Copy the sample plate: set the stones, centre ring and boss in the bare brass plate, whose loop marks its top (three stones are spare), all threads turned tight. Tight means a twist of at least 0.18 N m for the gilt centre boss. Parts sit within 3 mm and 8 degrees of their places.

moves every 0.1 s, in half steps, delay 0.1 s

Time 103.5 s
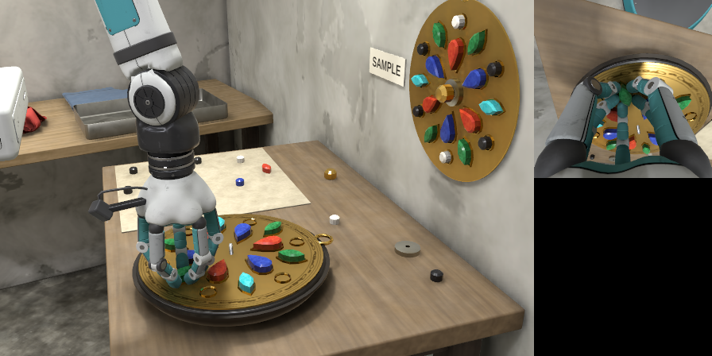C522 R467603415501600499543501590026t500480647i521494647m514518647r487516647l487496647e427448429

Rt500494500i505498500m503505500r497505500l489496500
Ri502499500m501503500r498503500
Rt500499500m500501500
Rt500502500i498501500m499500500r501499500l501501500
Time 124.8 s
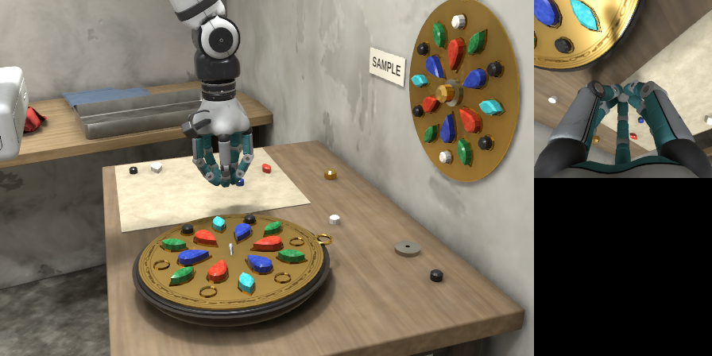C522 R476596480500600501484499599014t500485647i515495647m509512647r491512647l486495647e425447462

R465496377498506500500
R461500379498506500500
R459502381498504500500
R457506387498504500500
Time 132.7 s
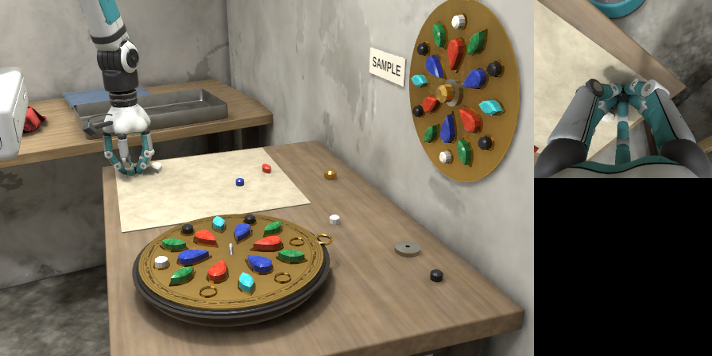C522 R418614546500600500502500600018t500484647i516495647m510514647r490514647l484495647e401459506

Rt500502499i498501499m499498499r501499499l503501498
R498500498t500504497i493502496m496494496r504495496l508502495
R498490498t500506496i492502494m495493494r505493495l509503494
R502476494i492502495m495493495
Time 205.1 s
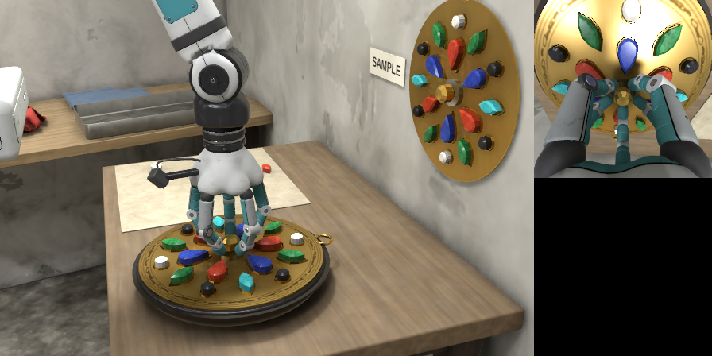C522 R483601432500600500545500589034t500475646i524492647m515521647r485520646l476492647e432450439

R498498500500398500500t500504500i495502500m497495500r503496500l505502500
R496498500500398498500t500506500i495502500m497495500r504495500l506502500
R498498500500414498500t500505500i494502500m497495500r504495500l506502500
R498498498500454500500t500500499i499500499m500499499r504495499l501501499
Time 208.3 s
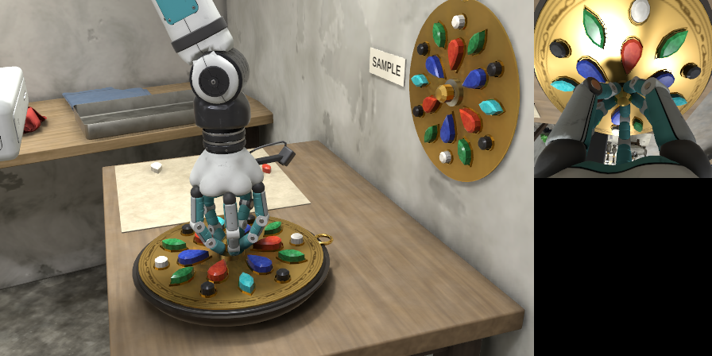C522 R483601432500600500450500413021t500481646i517491646m514513646r492517646l482496646e432450439

R498496498i480515486m480485486r504474485l526500485
R498496500500504500500m480487487r504473485l527499484
hold
hold
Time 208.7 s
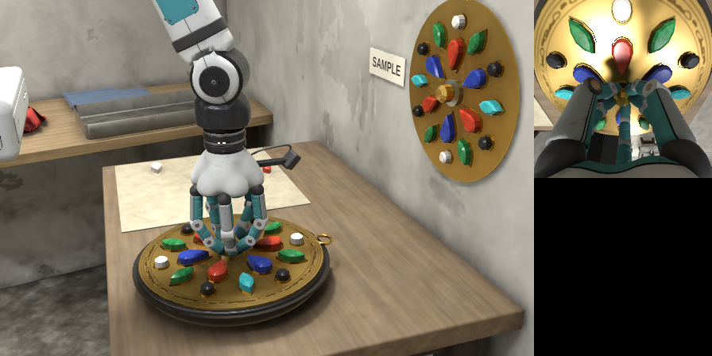C522 R483601432500600500439500421021t500481646i517495646m513512646r492517646l481496647e432451438

R496496500500510500500i481512487m479488486r503472484l528498483
R496496500500518500500
R498496500500522500500i482511487m479489487
R498496502498522500500
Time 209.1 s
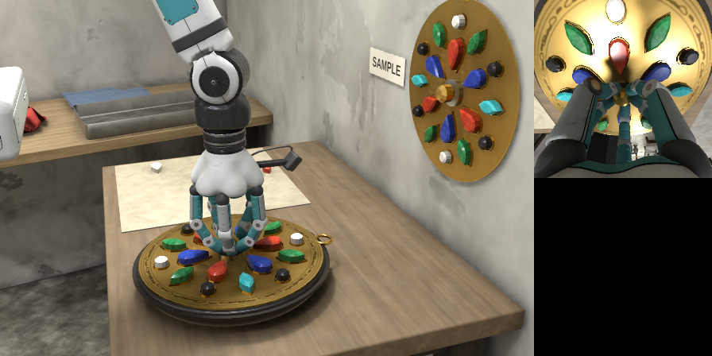C522 R483601432500600501433500425021t500481646i517496646m512512646r492517646l481494647e432451438

R496496502498522500500t501517490i482511488m479490487r502471484
R496496502500522498500
R498496502500522500500
R498496502500522500500
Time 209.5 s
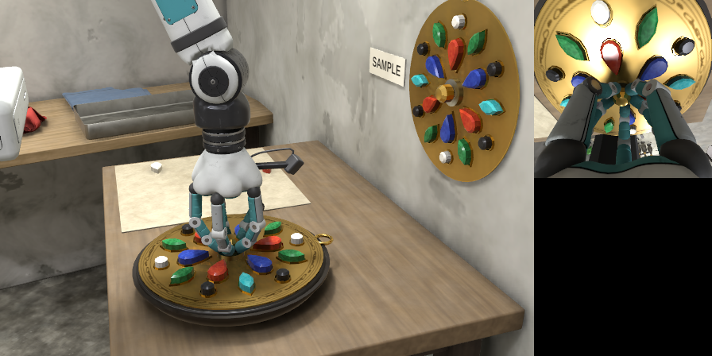C522 R483601432500600500423500436021t500481646i517496646m511513646r491517646l481493647e432450438

hold
hold
R498496502500500500500t501513493i486507492m488490491r505478488l523500488
R498494502500496500500t500505498i495503498m494497498r501493497l508500497
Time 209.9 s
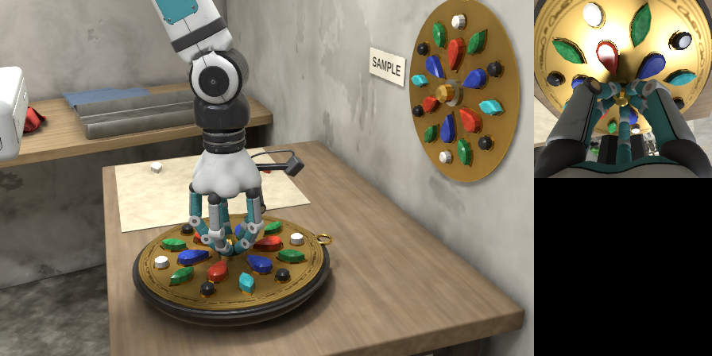C522 R483601432500600500419500441021t500481646i517495646m511513646r491517646l481494647e432450438

R498494502500496500500t500499500i500501500m500501500r499500500l499500500
R498494502500496500500i500500499r499500500
Rt500499499i501500499m500501499
R498494500500498500500t500501499i499501499m498499499l501500499
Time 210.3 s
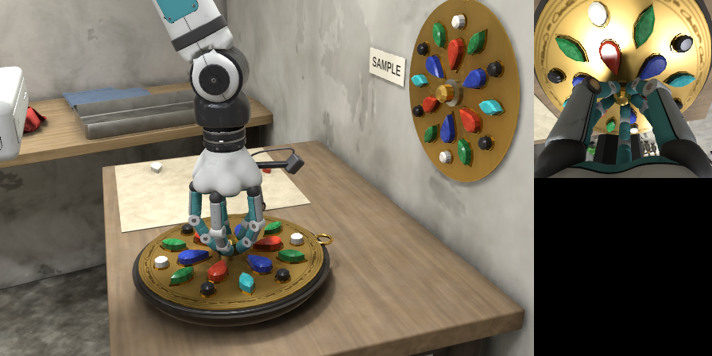C522 R483601432500600500422500438025t500479647i518495647m513515647r491519647l479494648e432450439

R498486500t500499499i500500499m499500499r499500499l499499499
R498474498t500496500i504499499m502503499r496503499l495498499
R496458492500508500500t500491500i509497500m505509499r492506499l492497499
R495442478500520500500t500489501i511496501m507511500r491508500l491497500
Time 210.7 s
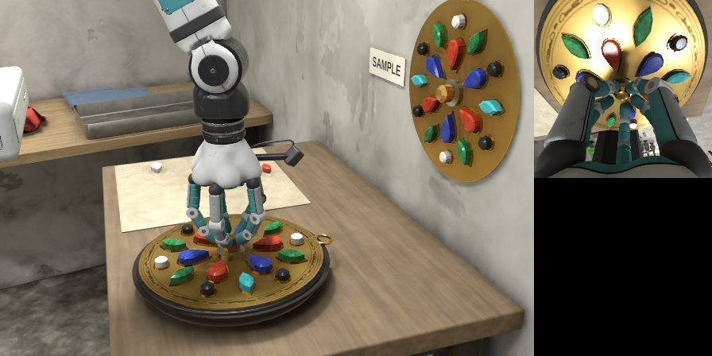C522 R483597432500600500422500438029t500476646i521494645m513516646r489520646l477492646e430449439

R491432452500530500500t500489500i512495501m507511501r492508500l490497500
R488426430500538500500t500489500i511495500m507510501r493508500l490497500
R488430420500540500500t500489500i511496500m507510500r493509500l489497500
R488438418500540500500t500489500i512496500m507510500r493509500l489496500
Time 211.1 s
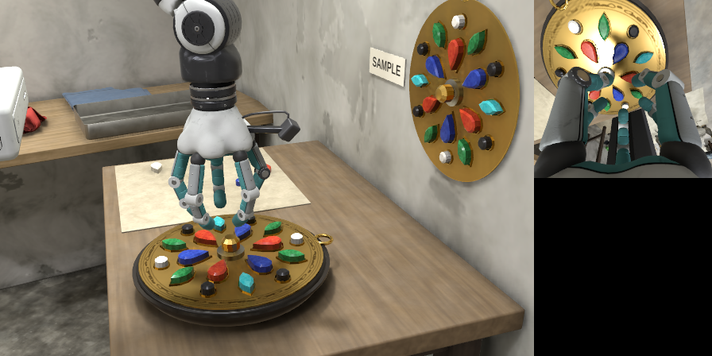C522 R481582420501600500409501459058t500462646i534489646m522529647r479530646l465489646e418442436

R490452428500536500500t500492500i510497500m505508500r494508500l491497500
R491466442500528500500t500495500
R493484462500520502500i503499500
R496496480498512502500m501501500
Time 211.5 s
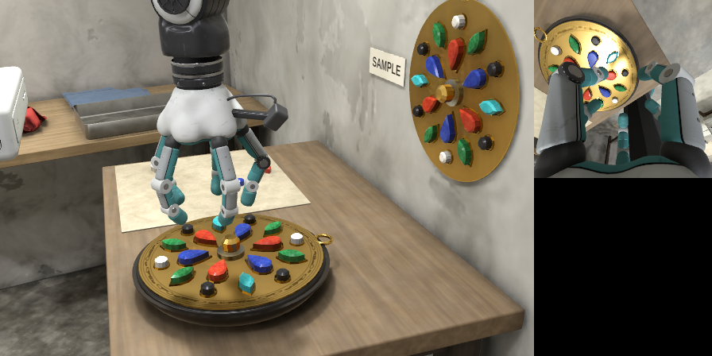C522 R479572405501600501401501483078t500452646i545485646m527538646r473538646l455486646e411439432

R498500492
hold
R498500500500500500500
hold
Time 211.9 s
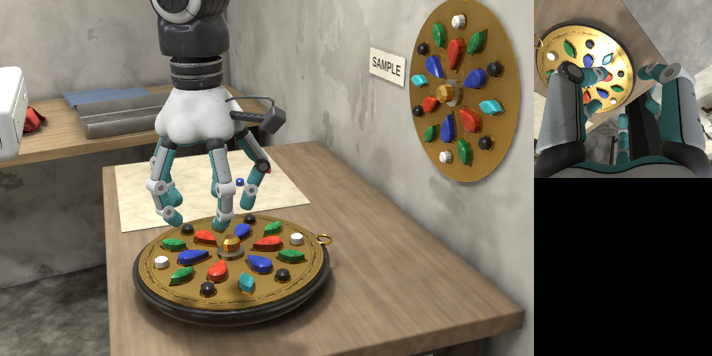C522 R479572404500600500401500486079t500452646i545485646m528538646r472539646l455485646e411439432

R498498500
hold
hold
hold
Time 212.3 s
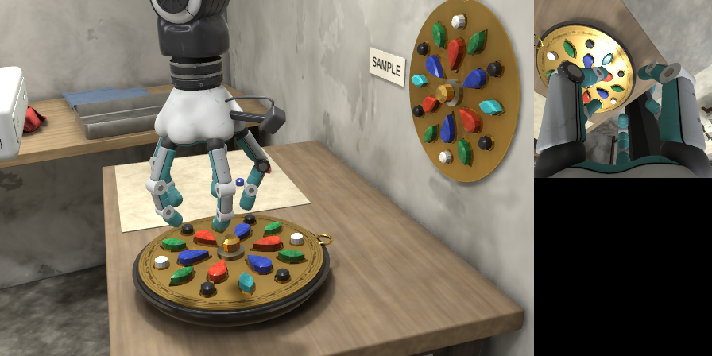C522 R479572404500600500401500486079t500452646i545485646m528538646r472539646l455485646e411439432

hold
hold
hold
hold
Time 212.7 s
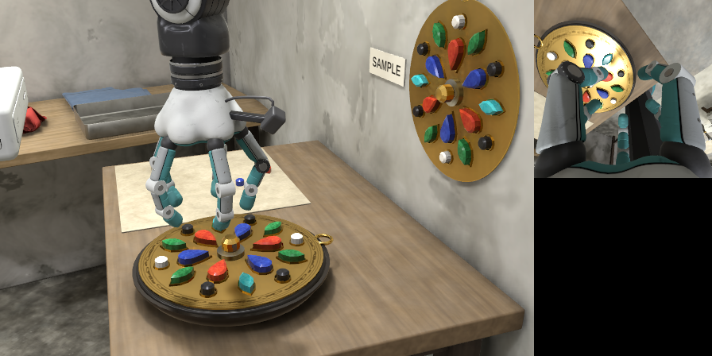C522 R479572404500600500401500486079t500452646i545485646m528538646r472539646l455485646e411439432

done
